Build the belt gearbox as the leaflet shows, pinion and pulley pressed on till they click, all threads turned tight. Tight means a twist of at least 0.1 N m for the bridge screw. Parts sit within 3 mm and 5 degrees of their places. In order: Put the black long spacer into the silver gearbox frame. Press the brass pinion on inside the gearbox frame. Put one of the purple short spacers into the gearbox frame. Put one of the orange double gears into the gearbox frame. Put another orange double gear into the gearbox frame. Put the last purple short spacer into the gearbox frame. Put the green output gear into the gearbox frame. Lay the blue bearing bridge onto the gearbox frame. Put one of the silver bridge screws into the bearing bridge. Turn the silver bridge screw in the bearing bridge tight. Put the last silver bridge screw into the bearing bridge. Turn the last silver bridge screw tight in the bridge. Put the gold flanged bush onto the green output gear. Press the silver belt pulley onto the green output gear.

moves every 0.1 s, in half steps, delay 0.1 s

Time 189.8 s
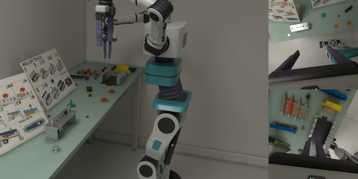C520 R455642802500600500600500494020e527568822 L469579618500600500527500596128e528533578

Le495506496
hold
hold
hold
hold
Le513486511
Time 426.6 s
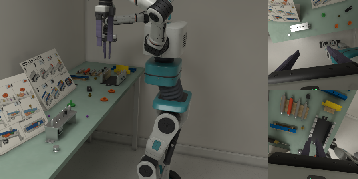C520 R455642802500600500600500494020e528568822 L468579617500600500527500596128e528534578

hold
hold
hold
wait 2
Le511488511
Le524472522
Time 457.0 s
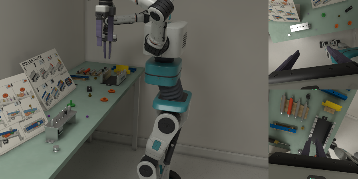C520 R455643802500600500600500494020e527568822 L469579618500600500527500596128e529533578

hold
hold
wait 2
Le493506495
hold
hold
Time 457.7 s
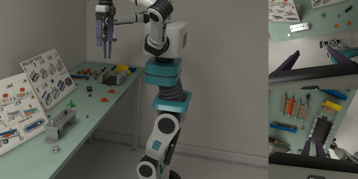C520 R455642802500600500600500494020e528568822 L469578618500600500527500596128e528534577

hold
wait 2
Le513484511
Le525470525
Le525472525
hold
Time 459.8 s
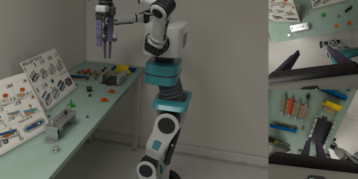C520 R455642802500600500600500494020e528568822 L468579618500600500527500596128e531530580

hold
hold
hold
Le495506496
hold
Le494506493
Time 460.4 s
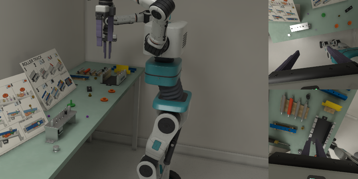C520 R455643802500600500600500494020e527568822 L469579618500600500527500596128e530532579

hold
hold
hold
hold
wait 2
Le493508495
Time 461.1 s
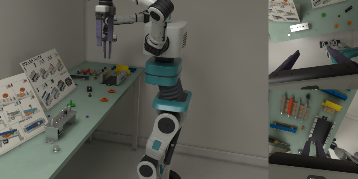C520 R455642802500600500600500494020e527568822 L468579618500600500527500596128e529533578

hold
hold
hold
hold
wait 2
Le493506495
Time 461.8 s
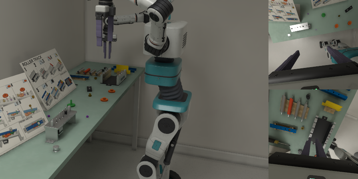C520 R455642802500600500600500494020e528568822 L468579618500600500527500596128e528534578

hold
hold
hold
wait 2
Le513486511
Le525470525
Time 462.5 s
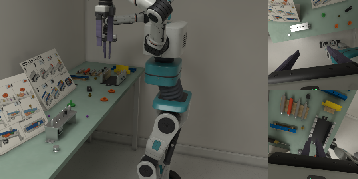C520 R455642802500600500600500494020e527568822 L468579618500600500527500596128e528534577

Le525472525
hold
hold
hold
hold
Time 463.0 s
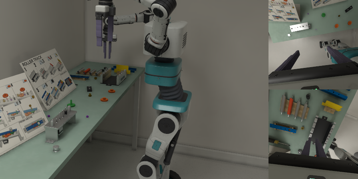C520 R455642802500600500600500494020e528568822 L468579617500600500527500596128e532530581

hold
Le494506493
hold
hold
hold
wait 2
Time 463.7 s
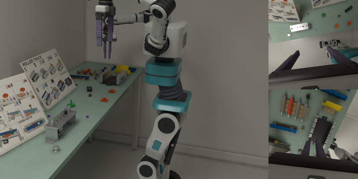C520 R455642802500600500600500494020e527568822 L469579618500600500527500596128e531530580

Le495506496
hold
hold
hold
Le495504496
hold
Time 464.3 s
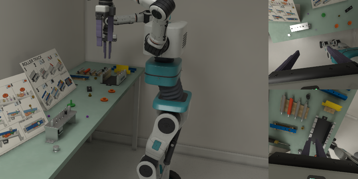C520 R455642802500600500600500494020e528568822 L469579618500600500527500596128e531531580

Le494508493
hold
hold
hold
hold
Le493506495
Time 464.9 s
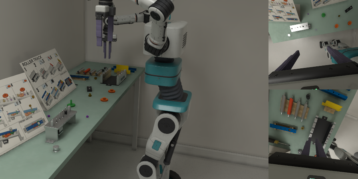C520 R455642802500600500600500494020e527568822 L468579618500600500527500596128e529532579

hold
hold
hold
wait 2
Le493508495
hold
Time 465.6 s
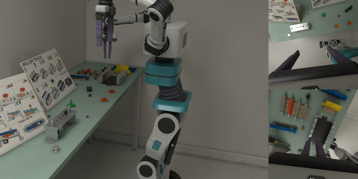C520 R455642802500600500600500494020e527568822 L468579618500600500527500596128e529533578

hold
hold
hold
hold
Le510488508
Le522472521
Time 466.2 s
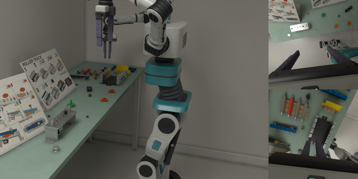C520 R455642802500600500600500494020e528568822 L468579618500600500527500596128e528534577

Le525470525
hold
hold
hold
hold
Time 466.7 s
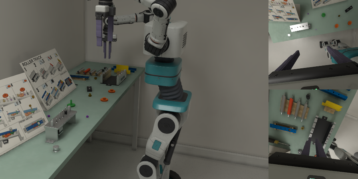C520 R455642802500600500600500494020e527568822 L468579617500600500527500596128e532529581

hold
Le496506494
hold
hold
hold
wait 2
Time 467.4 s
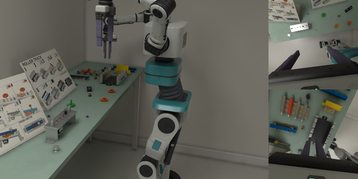C520 R455642802500600500600500494020e527568822 L469579618500600500527500596128e531530580

Le492508493
hold
hold
hold
hold
Le495506496
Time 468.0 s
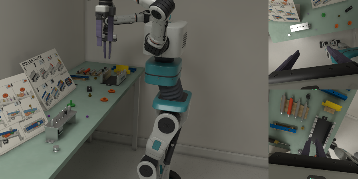C520 R455642802500600500600500494020e527568822 L469579618500600500527500596128e530531579

hold
hold
hold
hold
Le493506495
hold
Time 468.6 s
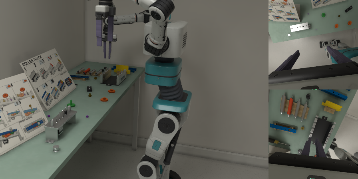C520 R455642802500600500600500494020e527568822 L469579618500600500527500596128e530532579

hold
Le495506496
hold
hold
hold
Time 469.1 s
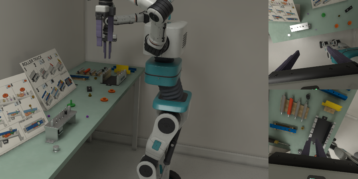C520 R455642802500600500600500494020e528568822 L469579618500600500527500596128e528534578

hold
hold
Le495506496
hold
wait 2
Le505494504
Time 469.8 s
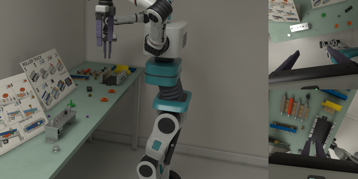C520 R455642802500600500600500494020e528568822 L468579618500600500527500596128e528534577

Le516480515
Le525472525
Le522476521
hold
hold
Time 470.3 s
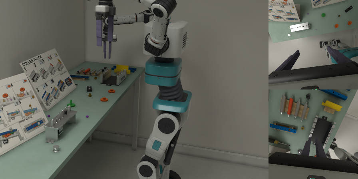C520 R455642802500600500600500494020e527568822 L469578618500600500527500596128e532530581

hold
hold
hold
hold
Le496506494
hold
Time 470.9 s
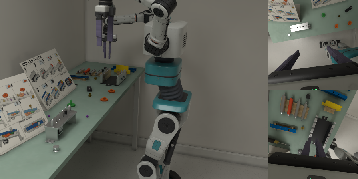C520 R455642802500600500600500494020e527568822 L469579618500600500527500596128e532529581

hold
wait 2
Le495506496
hold
Le492508493
hold
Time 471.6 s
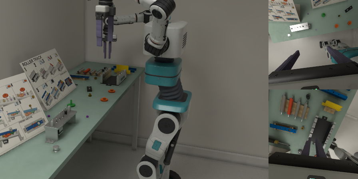C520 R455643802500600500600500494020e528568822 L469579618500600500527500596128e531531580

hold
hold
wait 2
Le495506496
hold
hold
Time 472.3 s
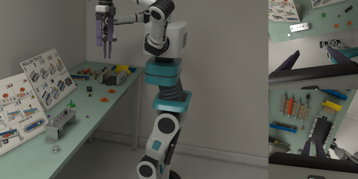C520 R455643802500600500600500494020e527568822 L469579618500600500527500596128e530532579

hold
hold
Le495504496
hold
hold
hold
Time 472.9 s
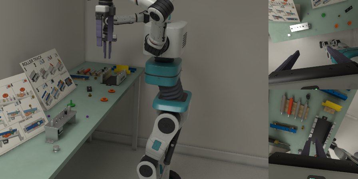C520 R455642802500600500600500494020e528568822 L468579617500600500527500596128e529533578

Le495506496
hold
hold
Le495504496
hold
hold
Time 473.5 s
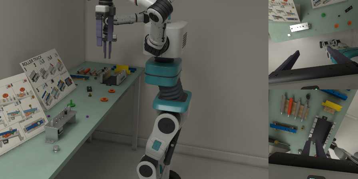C520 R455642802500600500600500494020e527568822 L469578618500600500527500596128e528534577

hold
hold
Le514482514
Le527468525
Le523474524
hold
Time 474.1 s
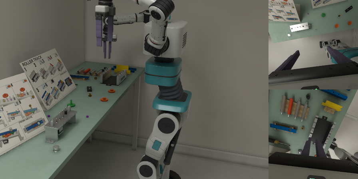C520 R455642802500600500600500494020e527568822 L468579617500600500527500596128e531531580

hold
hold
hold
hold
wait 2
Le494508493
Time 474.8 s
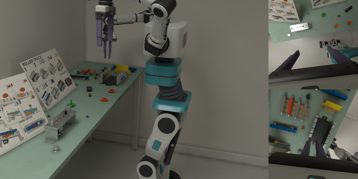C520 R455642802500600500600500494020e528568822 L468579618500600500527500596128e532529581

hold
hold
hold
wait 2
Le494506493
hold
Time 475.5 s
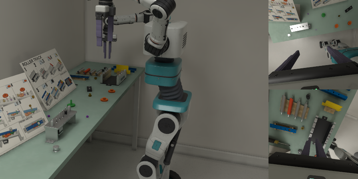C520 R455642802500600500600500494020e528568822 L468579618500600500527500596128e531530580

hold
hold
hold
Le495506496
hold
Le494506493
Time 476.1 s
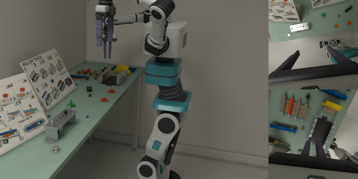C520 R455643802500600500600500494020e527568822 L469579618500600500527500596128e530532579

hold
hold
hold
hold
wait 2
Le493508495
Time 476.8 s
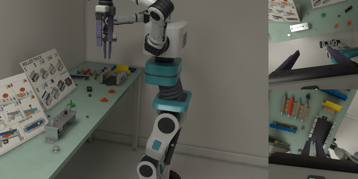C520 R455642802500600500600500494020e527568822 L468579618500600500527500596128e529533578

hold
hold
hold
hold
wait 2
Le493506495
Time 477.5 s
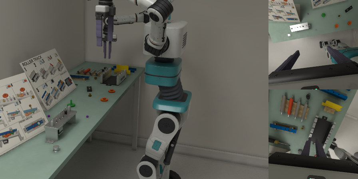C520 R455642802500600500600500494020e528568822 L468579618500600500527500596128e528534578

hold
hold
hold
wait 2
Le514484514
Le527470525
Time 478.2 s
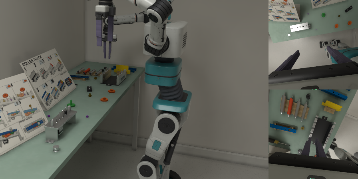C520 R455642802500600500600500494020e527568822 L468579618500600500527500596128e528534577

Le525472525
hold
hold
hold
hold
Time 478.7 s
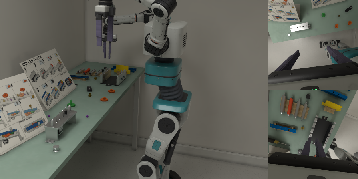C520 R455642802500600500600500494020e528568822 L468579617500600500527500596128e532529581

hold
Le492508493
hold
hold
hold
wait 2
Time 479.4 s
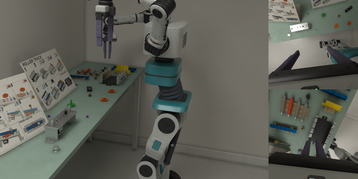C520 R455642802500600500600500494020e527568822 L469579618500600500527500596128e531530580

Le494506493
hold
hold
hold
hold
Le495506496
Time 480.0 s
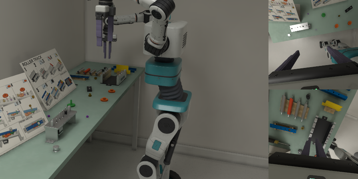C520 R455642802500600500600500494020e527568822 L469579618500600500527500596128e530531580

hold
Le493506495
hold
hold
hold
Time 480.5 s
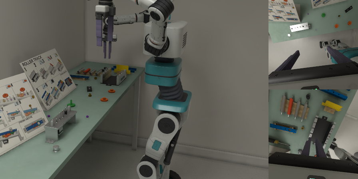C520 R455642802500600500600500494020e528568822 L468579618500600500527500596128e529533579

hold
Le495506496
hold
hold
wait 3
Le493506495
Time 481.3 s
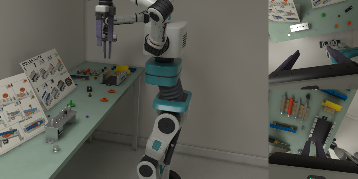C520 R455642802500600500600500494020e528568822 L469579618500600500527500596128e529533578

hold
hold
hold
hold
Le505494504
Le517480517
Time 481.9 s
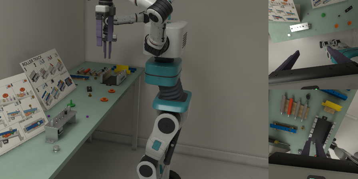C520 R455642802500600500600500494020e527568822 L469579618500600500527500596128e528534577

Le525472525
Le520478521
hold
hold
hold
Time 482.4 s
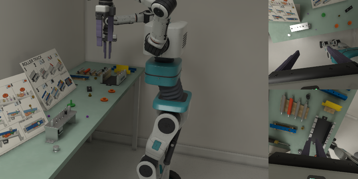C520 R455642802500600500600500494020e528568822 L469579618500600500527500596128e532529582

hold
Le494506493
hold
hold
hold
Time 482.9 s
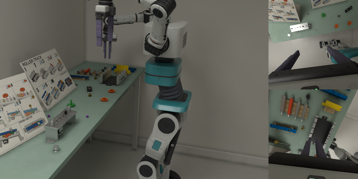C520 R455642802500600500600500494020e528568822 L468579618500600500527500596128e531530581

hold
Le495504496
hold
Le492508493
hold
hold
